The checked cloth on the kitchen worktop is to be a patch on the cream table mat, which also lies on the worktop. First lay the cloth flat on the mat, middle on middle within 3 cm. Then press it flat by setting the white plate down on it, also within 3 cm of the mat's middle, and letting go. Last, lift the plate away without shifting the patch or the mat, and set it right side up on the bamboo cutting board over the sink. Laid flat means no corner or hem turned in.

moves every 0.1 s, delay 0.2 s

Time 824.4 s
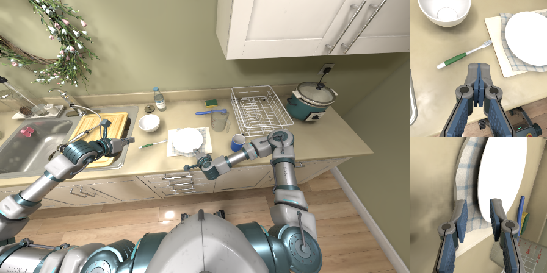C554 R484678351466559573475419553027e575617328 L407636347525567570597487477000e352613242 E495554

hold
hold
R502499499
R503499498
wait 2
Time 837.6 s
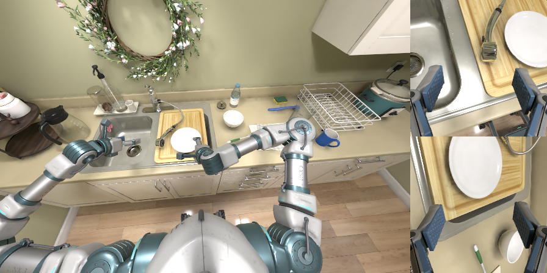C554 R485641338469568566500430572080e578596324 L408635347526567570596487477080e352613242 E495554

done
